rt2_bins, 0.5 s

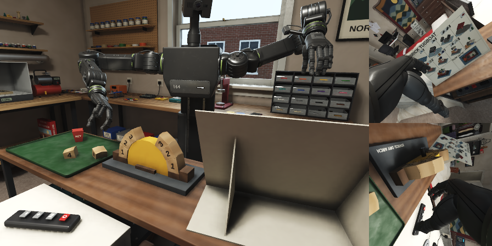R 492 -247 144, 57 -14 -81, 22 97 -1, 62, tips 13 2 105, 20 76 106, 6 76 105, -8 34 55, -18 33 50. L 376 427 342, 0 0 -100, -100 0 0, 81, tips 13 10 103, 18 -89 104, 3 -90 105, -11 -90 102, -24 -88 86. Base. Camera 1098 223 353, -93 -23 -27, -25 97 2

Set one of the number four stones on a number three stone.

0 124 84 111 130 131 56 62 128 128 128 128 128 128 128 128 128 128 128 128 128 128 128 128 128 128 128 128 128 0 128 128 128 128 128 128 128 128 128 128 128 128 128 128 128 128 128 128
